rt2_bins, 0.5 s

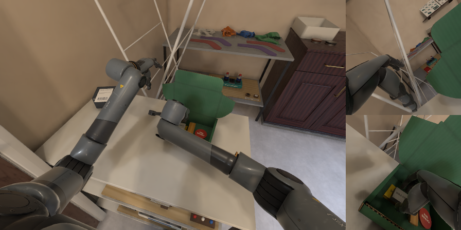R 601 142 841, 5 0 -100, 100 -5 5, 42, tips 17 18 123, 26 76 125, 6 76 124, -13 40 66. L 717 301 1002, 49 -7 -87, -87 10 -49, 96, tips 17 13 122, 29 -105 124, 6 -106 125, -13 -40 67. Base. Head 17 45. Camera 128 24 1384, 68 21 -70, 29 -96 0

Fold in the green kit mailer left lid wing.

0 119 118 183 127 125 131 101 128 121 128 128 135 128 128 135 128 128 128 128 128 128 128 128 128 128 1 128 128 128 128 128 128 128 128 128 128 128 128 128 128 128 128 128
